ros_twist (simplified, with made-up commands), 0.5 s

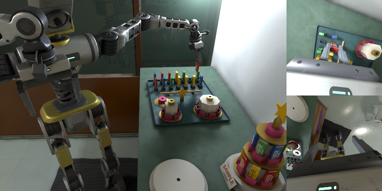R 389 -108 1220, 0 0 -100, 0 -100 0, 110. L 134 778 1034, 14 24 -96, 86 -51 0, 25. Base. Camera 887 -159 1525, -69 47 -55, 57 82 -2

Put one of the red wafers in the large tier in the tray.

right_twist: {linear: {x: 0.000, y: 0.000, z: 0.000}, angular: {x: 0.00, y: 0.00, z: 0.00}}
right_gripper: {position: 0.110}
left_twist: {linear: {x: 0.217, y: -0.072, z: -0.006}, angular: {x: 0.00, y: 0.00, z: 0.00}}
left_gripper: {position: 0.023}
cmd_vel: {linear: {x: 0.000, y: 0.000}, angular: {z: 0.000}}
